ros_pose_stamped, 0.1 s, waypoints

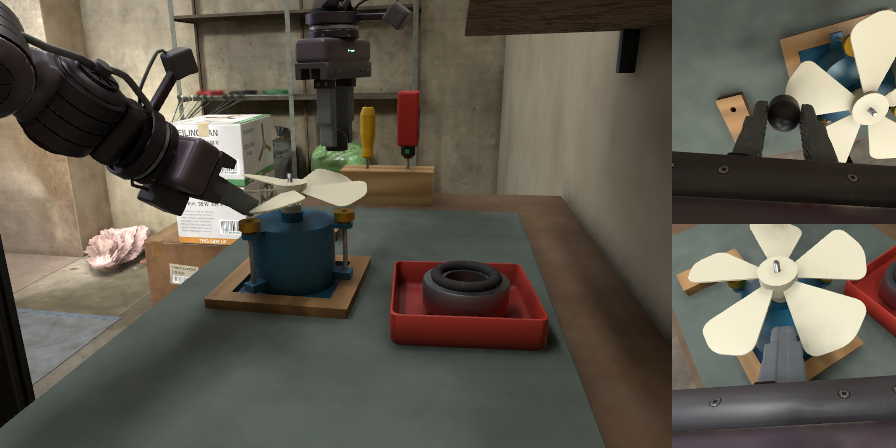R 425 -61 984, 40 72 -57, 87 -48 0, 0. L 498 94 1040, 0 0 -100, -34 -94 0, 29. Base. Camera 656 -604 1131, -22 93 -29, 98 22 -3
right_pose: {position: {x: 0.4253, y: -0.0614, z: 0.9845}, orientation: {x: -0.764, y: -0.450, z: -0.398, w: 0.235}}
right_gripper: {position: 0.0000}
left_pose: {position: {x: 0.4980, y: 0.0944, z: 1.0404}, orientation: {x: 0.985, y: -0.170, z: 0.001, w: 0.002}}
left_gripper: {position: 0.0288}
base: {forward: 0.0000, left: 0.0000, turn_left: 0.000}

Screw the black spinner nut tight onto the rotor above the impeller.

right_pose: {position: {x: 0.4245, y: -0.0614, z: 0.9836}, orientation: {x: -0.764, y: -0.450, z: -0.398, w: 0.235}}
right_gripper: {position: 0.0003}
left_pose: {position: {x: 0.4768, y: 0.0426, z: 1.0623}, orientation: {x: 0.998, y: -0.060, z: 0.001, w: 0.000}}
left_gripper: {position: 0.0008}
base: {forward: 0.0004, left: 0.0003, turn_left: 0.000}
